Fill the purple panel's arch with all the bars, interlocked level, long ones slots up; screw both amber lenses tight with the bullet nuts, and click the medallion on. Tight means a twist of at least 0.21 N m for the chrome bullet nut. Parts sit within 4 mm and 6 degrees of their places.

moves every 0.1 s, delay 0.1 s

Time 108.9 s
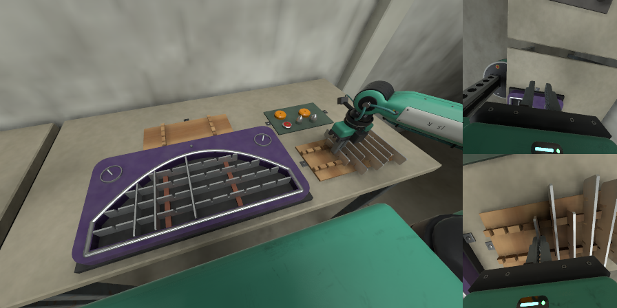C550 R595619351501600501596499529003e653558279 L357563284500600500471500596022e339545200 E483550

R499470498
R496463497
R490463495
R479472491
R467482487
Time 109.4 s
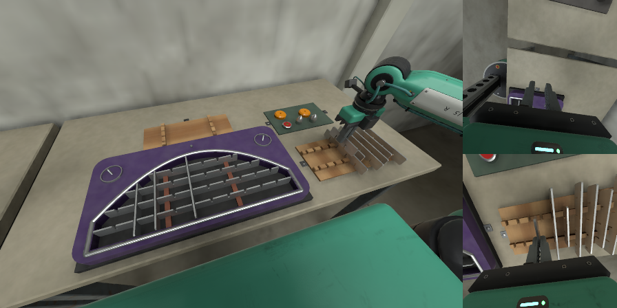C550 R590602350501600501596499529003e653557282 L357563284500600501471500596022e339545200 E483550

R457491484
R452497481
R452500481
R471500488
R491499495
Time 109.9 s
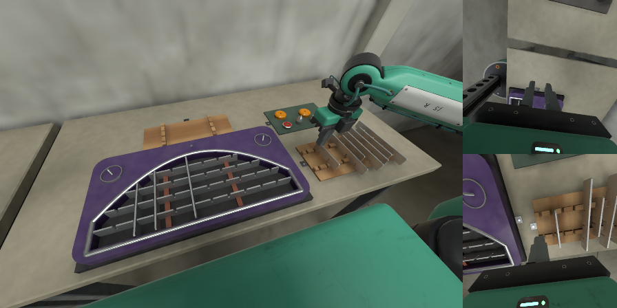C550 R568600342501600501596499529000e648556296 L357563284500600500471500596022e340545200 E483550

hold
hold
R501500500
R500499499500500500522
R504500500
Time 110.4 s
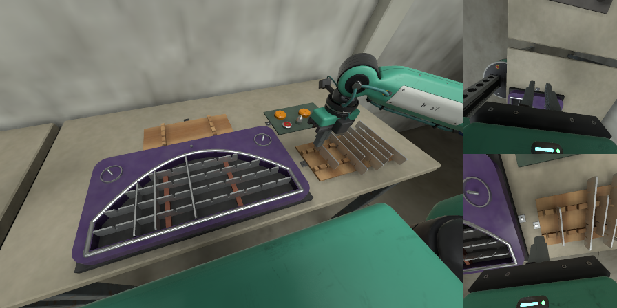C550 R567600342501600501596499529000e647556296 L357563284500600501471500596022e339545200 E483550

R510502503
R521505507500499500500
R531507510
R530510510499499501500
R522512508
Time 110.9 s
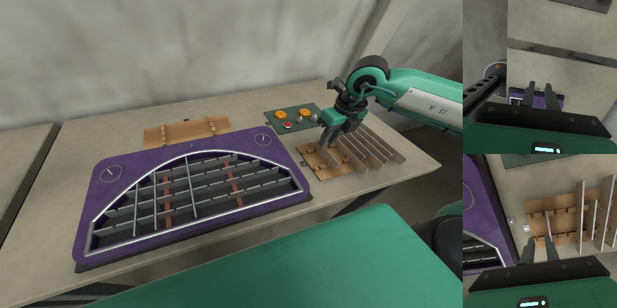C550 R579603346500600500595500530022e651557288 L357563284500600501471500596022e339545200 E483550

R512510504500499500500
R504506500
R500503499
hold
hold
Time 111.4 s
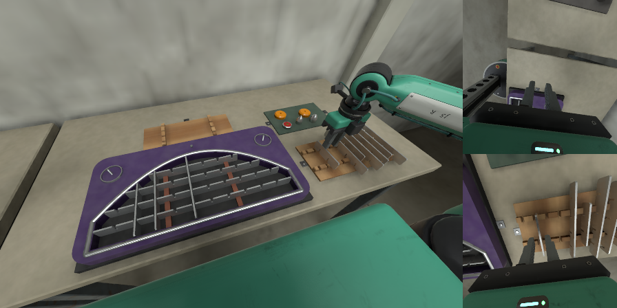C550 R582607347500600500595500531022e651557286 L357563284500600500471500596022e339545200 E483550

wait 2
R500504498
R500509497500499500500
R501513498
R501513499
R500513499
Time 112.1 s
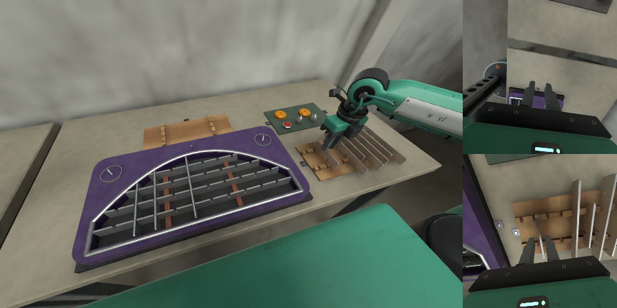C550 R582611346500600500595500532022e652557285 L357563284500600500471500596022e339545200 E483550

R500512499
R500510499
R500507499
R500504499
hold
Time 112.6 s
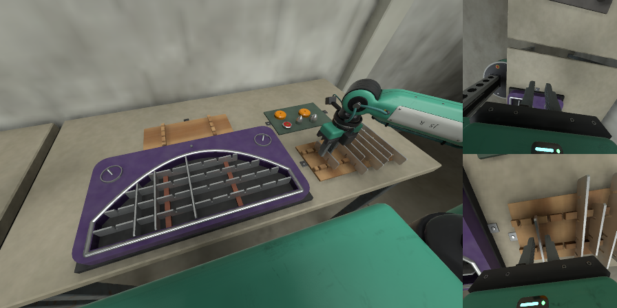C550 R582617346500600500595500532022e652557285 L357563284500600500471500596022e339545200 E483550

R501500499
R501500499501500500478
hold
R500499499
hold
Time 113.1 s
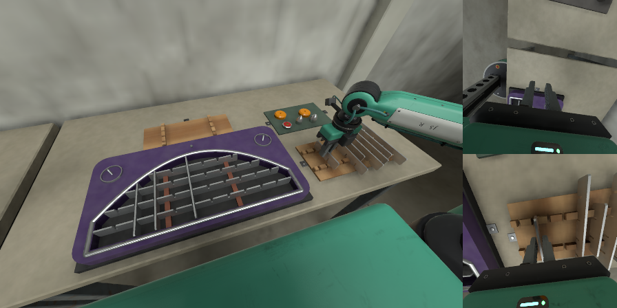C550 R582617346500600500595500532003e652557285 L357563284500600500471500596022e339545200 E483550

hold
hold
R500496499
R500490499
R500479499
R498469498
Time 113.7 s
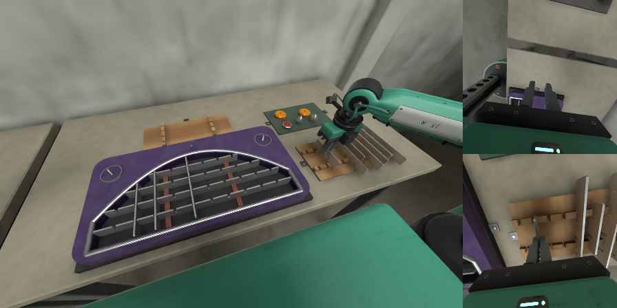C550 R582613346500600501595500532003e652557285 L357563284500600500471500596022e339545200 E483550

R491466495
R482469492
R468480488
R457490484
R451497481e480496539
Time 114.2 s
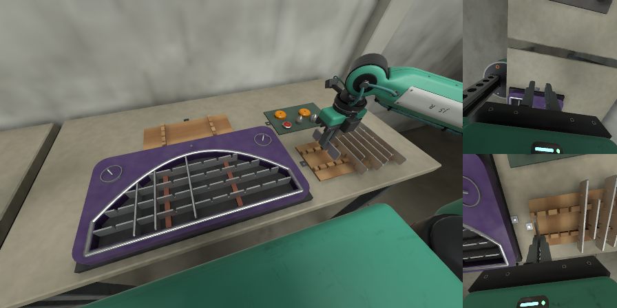C550 R568600342500600501595500532003e648556295 L357563284500600500471500596022e339545200 E483550

R449499480e475494543
R448499480e470493546
R447500480499501501500
R447499480
R448499480
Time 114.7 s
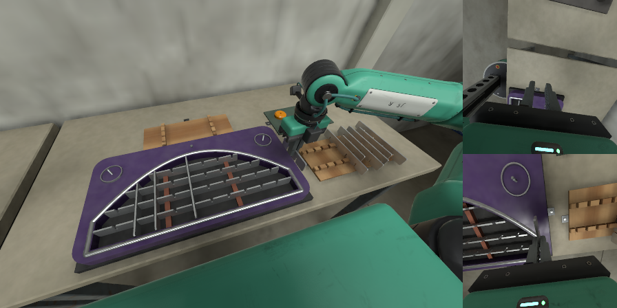C550 R540600332500600500595500531003e631554320 L357563284500600500471500596022e339545200 E483550

R448499480e450493545
R447500480
R447499480500501500500
R448499480
R448499480
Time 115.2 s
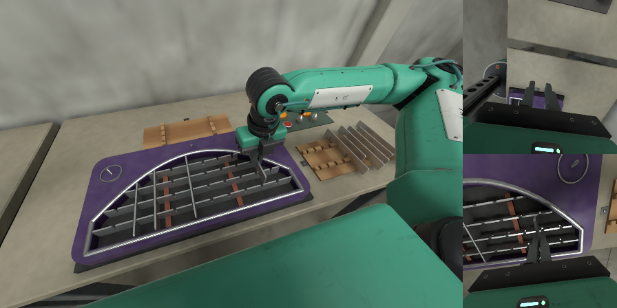C550 R514599322501600500595499530003e607550339 L357562283500600500471500596022e340544200 E483550

R448499480
R448499480
R449499480e437493513
R449499480
R448499480500501501500
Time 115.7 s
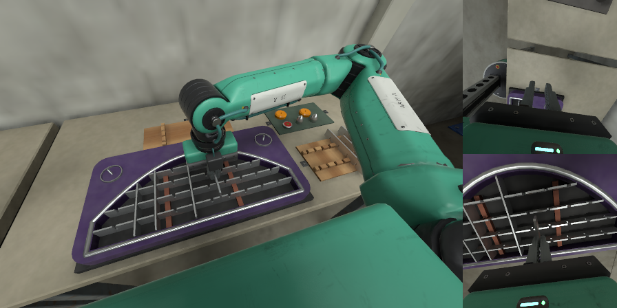C550 R482600311501600500595499530003e565547352 L357563283500600500471500596022e340545199 E483550

R448499480
R448499481
R448499481
R448499481500500501500
R449498481
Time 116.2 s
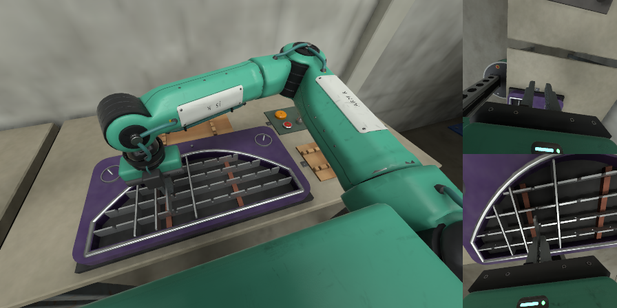C550 R453600301501600500596499529003e532546349 L358563283500600500471500596022e340545199 E483550

R449498481500501501500
R451499482
R456500484
R466502488
R476505492
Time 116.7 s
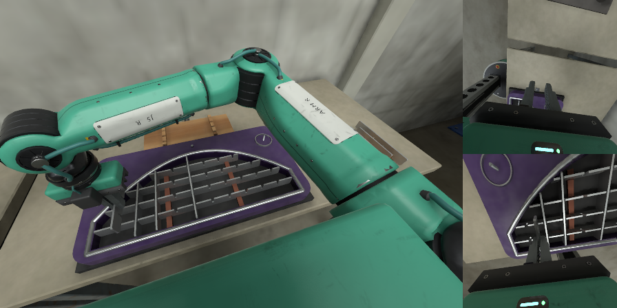C550 R429601293501600501596499528003e509546339 L358563283500600501471500596022e340545200 E483550

R487509496
R495512498
R500509500
R501505500
hold
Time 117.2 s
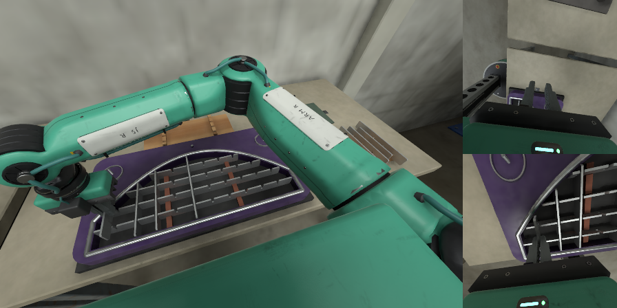C550 R425606292500600501596500528003e505548337 L358563283500600500471500596022e340544200 E483550

R501500499
hold
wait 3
R503498500
hold
R502499500
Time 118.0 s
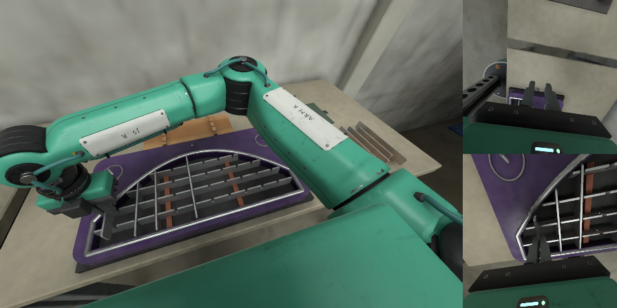C550 R425606292500600501596500528003e506548338 L358563283500600501471500596022e340545200 E483550

hold
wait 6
R500503499
R498508498500500501500
R498512498
R500514499
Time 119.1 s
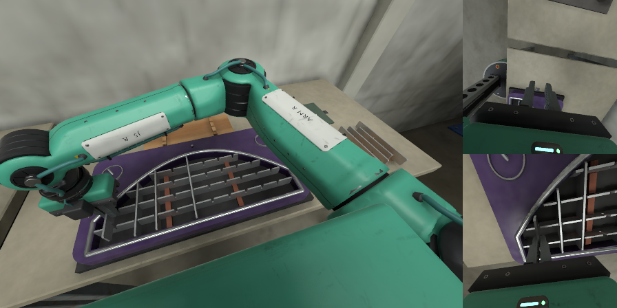C550 R424609292499600501596500529003e505550337 L358563283500600501471500596022e340545200 E483550

R501516499
R501516499
R500514500
R500511500
R500507500
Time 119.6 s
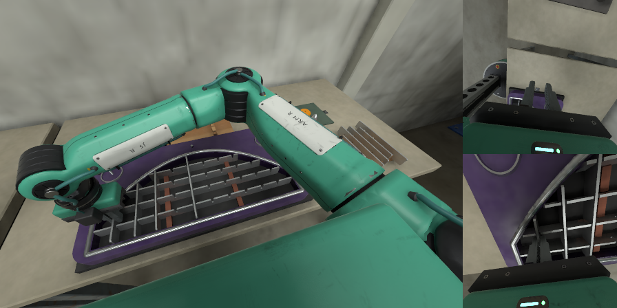C550 R424617292500600501596500528003e504554337 L358563284500600501471500596022e340545200 E483550

R500503500
R500501500
hold
hold
R500500500500500500519
hold
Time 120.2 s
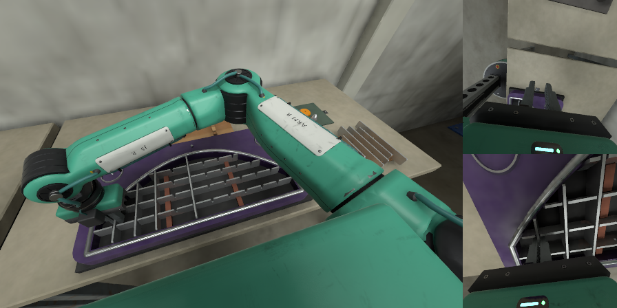C550 R424618292500600501596500528013e504554337 L358563284500600501471500596022e340545200 E483550

R500499499
hold
R502498499
hold
hold
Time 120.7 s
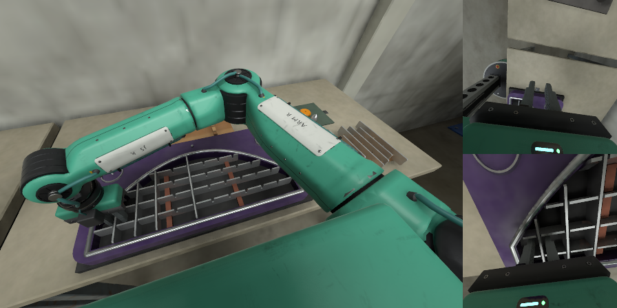C550 R424618292500600501596500528022e504554337 L358563283500600501471500596022e340545200 E483550

hold
R501492499
R502483500
R505473501
R510468503
R523476508
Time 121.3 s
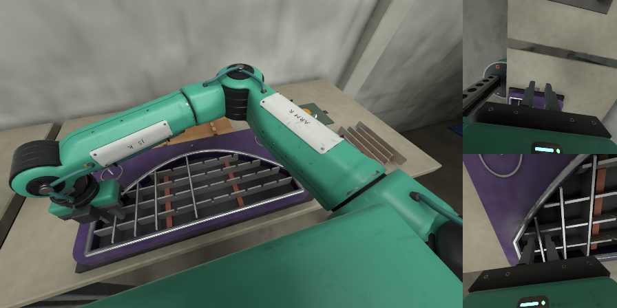C550 R425610292500600501596500528022e506549338 L358563283500600501471500596022e340545200 E483550

R537487515
R550495521
R558498524
R562500524
R563500524
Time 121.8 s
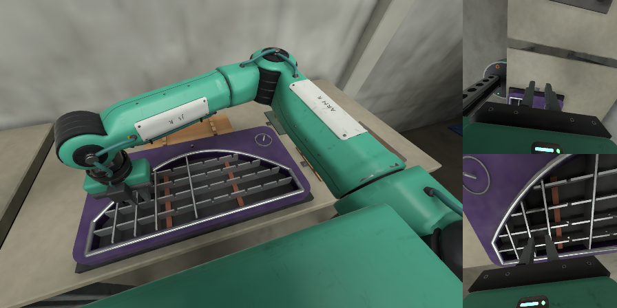C550 R448605302499600501596501528022e532547349 L358563283500600501471500596022e340545199 E483550

R563500525
R563500526
R563500525
R562500525
R562500525
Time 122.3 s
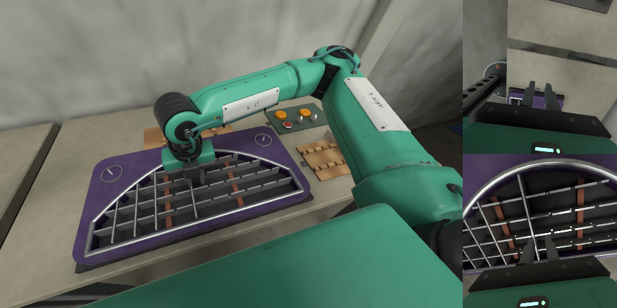C550 R482605315499600500596501528022e571549351 L358563283500600501471500596022e340545199 E483550

R563500526501500499500
R563500526
R563500525e573503470
R563500525e572501463
R562499525
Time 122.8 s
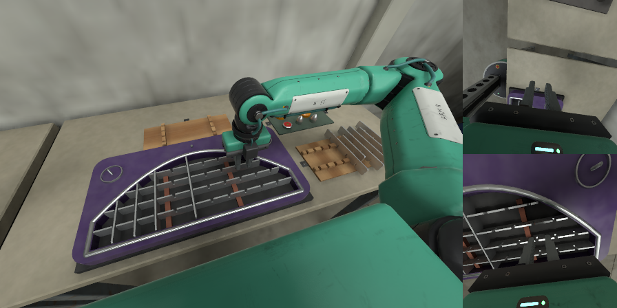C550 R515605328499600501596500528022e611551337 L357563283500600501471500596022e340545199 E483550

R562499525
R562499526
R562500526
R562500525
R562499525e533503454
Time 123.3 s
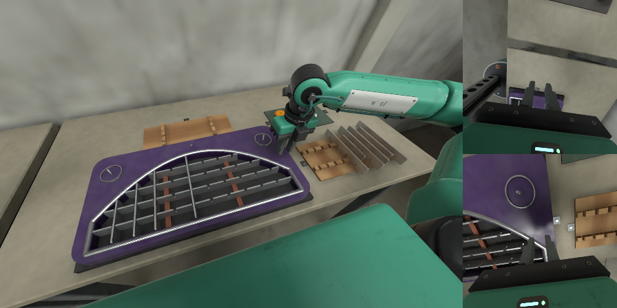C550 R548604342499600500596501528022e639555311 L357562283500600501471500596022e339545200 E483550

R562499525e527501457
R561499525
R561499525
R558499525
R554500523
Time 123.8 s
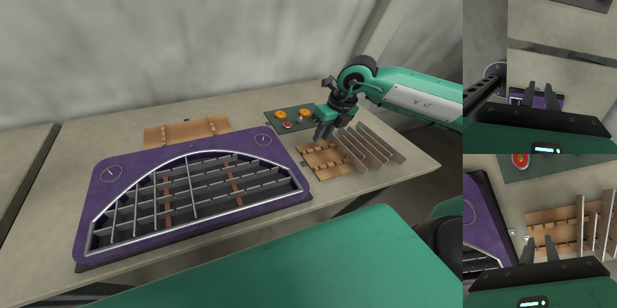C550 R581605355500600500596500528022e650557290 L357563284500600501471500596022e339545200 E483550

R544501518
R532503513
R518507508
R508511504
R503509501
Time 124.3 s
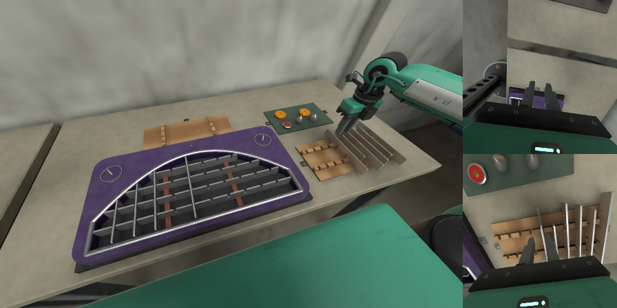C550 R599607362500600500596500528022e651557285 L357563284500600501471500596022e339545200 E483550

R501505500
R500502499
hold
hold
hold
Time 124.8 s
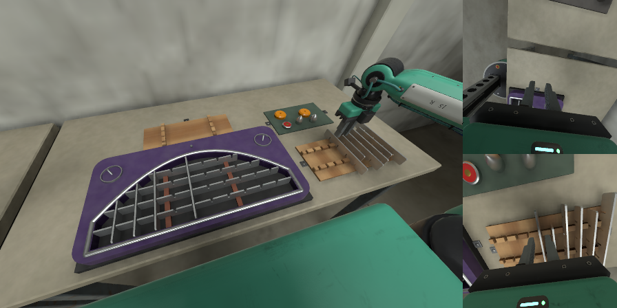C550 R600610362500600500596500528022e652557285 L357563284500600500471500596022e339545200 E483550

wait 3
R499499499
hold
R499499499
hold
hold
R501505499500499500500
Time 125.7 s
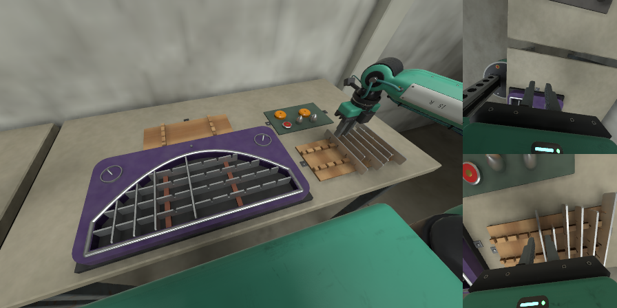C550 R599610362500600500596500528022e652557285 L357563284500600500471500596022e339545200 E483550

R501512499
R501516499
R501517499
R501516499
R500512499
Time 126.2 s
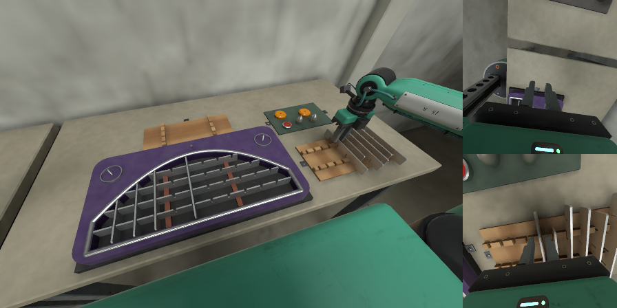C550 R600618362500600500596500529022e652558285 L357563284500600500471500596022e339545200 E483550

R500507499
R500503499
hold
hold
R500499499500500500478
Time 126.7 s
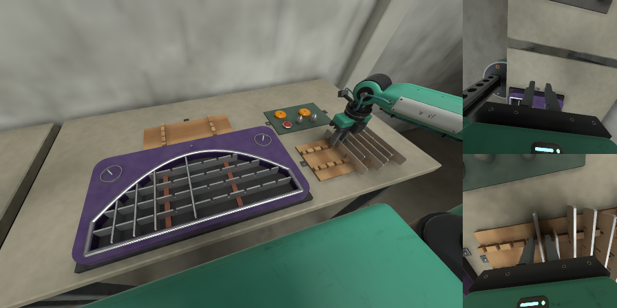C550 R600620362500600500596500529022e652558285 L357563284500600500471500596022e339545200 E483550

hold
hold
hold
hold
hold
R500496499
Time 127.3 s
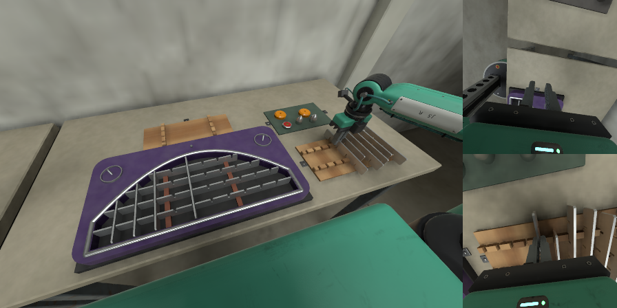C550 R600620362500600500596500529003e652558285 L357563284500600500471500596022e339545200 E483550

R500490499
R500478499
R499468499
R495463497
R488463495
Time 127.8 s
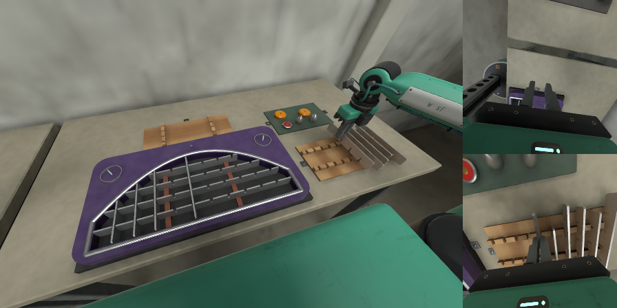C550 R599610362500600500596500529003e652557285 L357563284500600500471500596022e339545200 E483550

R475472491
R462484488
R453493486
R448498484e487495528 Le500500501
R446499483e483493532
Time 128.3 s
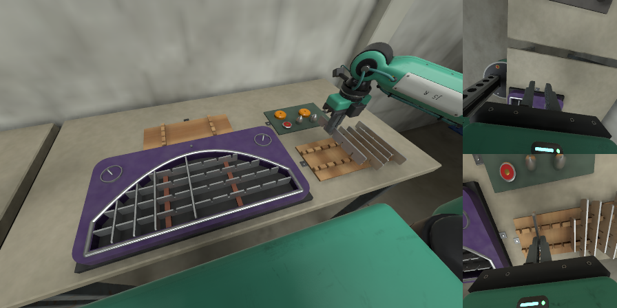C550 R578600356501600500596499529003e647556296 L357563284500600501471500596022e339545200 E483550

R446498483e480494535
R445500483e478496537
R445500483e474496539
R446499483e470496540
R446499483e465495541
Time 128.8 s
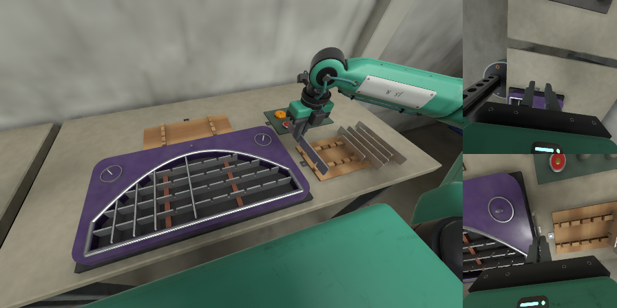C550 R548600348500600501596499529003e635553316 L357563284500600500471500596022e339545200 E483550

R446499483e460494541
R447499484e458494539
R447499484e454494537
R446499483e448496536
R446499483e446497533
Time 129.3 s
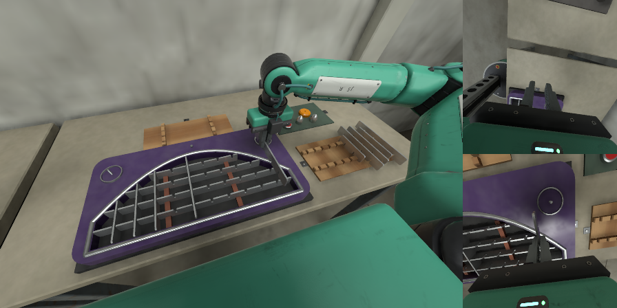C550 R519600340501600501596499529003e611550337 L357563283500600500471500596022e339545199 E483550

R446499483e443496529
R447500483e443494524
R447499484499500501500
R447499484
R447499483
